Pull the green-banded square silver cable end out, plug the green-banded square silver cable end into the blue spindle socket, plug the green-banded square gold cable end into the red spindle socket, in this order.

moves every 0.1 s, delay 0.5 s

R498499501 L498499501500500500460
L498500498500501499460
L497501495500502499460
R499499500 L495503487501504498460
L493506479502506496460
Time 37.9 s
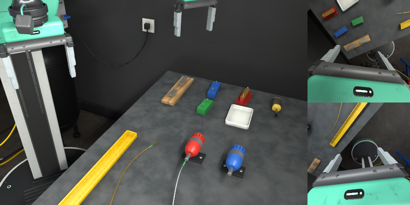C534 R440575386499600500411499455110e354524352 L532575466499600501411500455110e517505557

L492508475502508495479
L492508476502508495500
L492507479501507495500
L493507480501506496500e511578465
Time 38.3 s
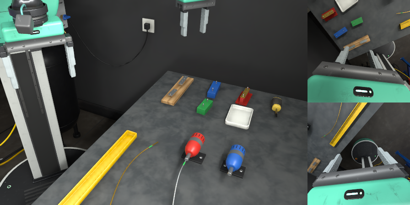C534 R440575386499600500411499455110e354524352 L531576465500600501410501457050e518506556

L491510472502509494500e508571452
L487515458502513491500e508554440
L484518446502516489500e508532436
L484518443501517488500e507512440
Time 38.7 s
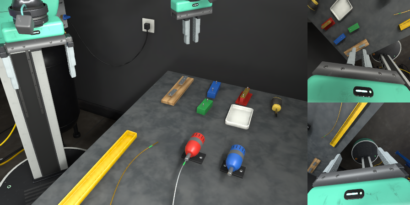C534 R440575386499600500411499455110e354524352 L529579454507600504406508468018e528528547

L485519445500517488500e505500446
L486522446500517489500e504495450
L488523446499517489500e499501451
L488524446498517489500e494511454
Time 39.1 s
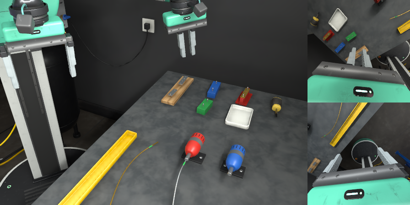C534 R440575386499600500411499455110e354524352 L525585440518598504403518483018e532557528

L488527447497517489500
L490529447496517490500
L492531451496517490500
L494532457496516491500
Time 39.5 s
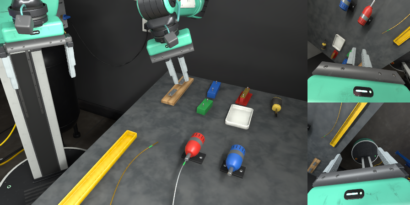C534 R440575386499600500411499455110e354524352 L519594415535594498406535507018e534559504

L497532466496512493500
L500530477497507496500
L502525487
L503517495
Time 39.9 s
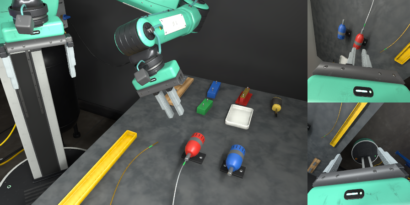C534 R440575386499600500411499455110e354524353 L514607389548586483419551530018e529566482

L502509499
hold
hold
hold
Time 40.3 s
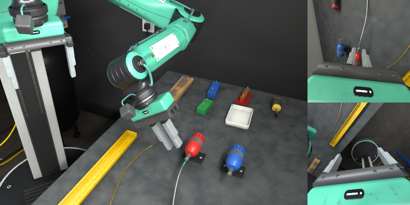C534 R440575386499600500411499455110e354524353 L513619378551582474427558538018e526571477

hold
hold
L498498502
hold
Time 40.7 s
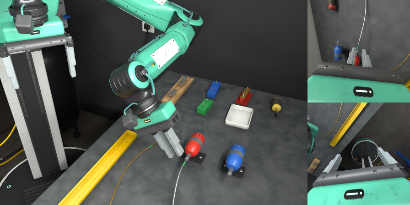C534 R440575386499600500411499455110e354524353 L514622377551582474427557537018e525573476

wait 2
L500500499
L502502498
L504506496
L506510495
L507511495
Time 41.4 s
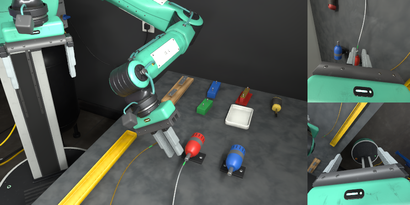C534 R440575386499600500411499455110e354524353 L514622378551582474427557537018e525573477

L507511496
L506508497
L503504499
L501501500
